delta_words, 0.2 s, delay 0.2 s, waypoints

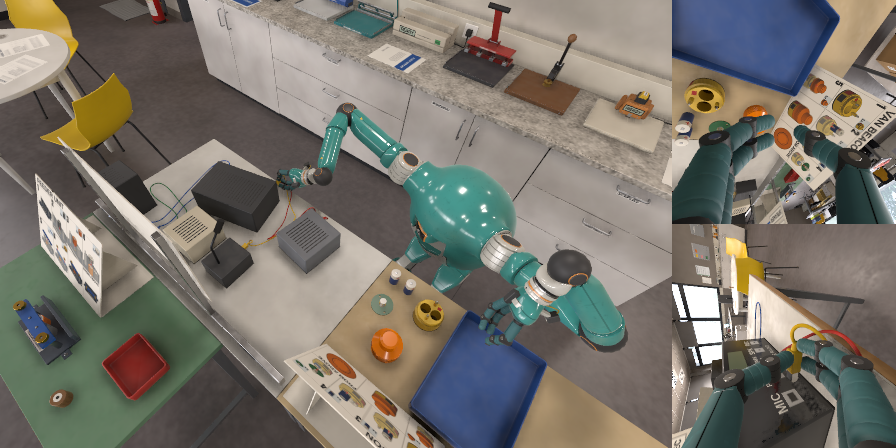R -210 1013 971, -80 47 37, 48 88 -7, 4, tips 0 2 139, 12 22 147, -12 24 147. L 384 773 256, -39 88 -27, -23 -37 -90, 20, tips 0 19 146, 12 -18 146, -12 -18 146. Base. Camera 1931, 2 81 59, 100 -3 0

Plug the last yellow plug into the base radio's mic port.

R left 2 down 6 near 3 tipaway 0 close 4t500509494i500490497m500488497 L away 1 open 1t500500499i500499501m500500500 B500500500
